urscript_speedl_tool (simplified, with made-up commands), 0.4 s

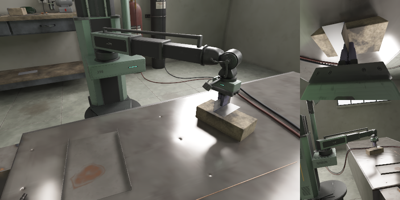R 299 379 662, 0 100 0, -60 0 80, 1. Camera 960, -1 48 88, 100 3 0

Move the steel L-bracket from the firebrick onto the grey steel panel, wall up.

speedl(in_tool([0.216, 0.062, 0.000, 0.00, 0.00, 0.00]), a=5)
rq_move(255)
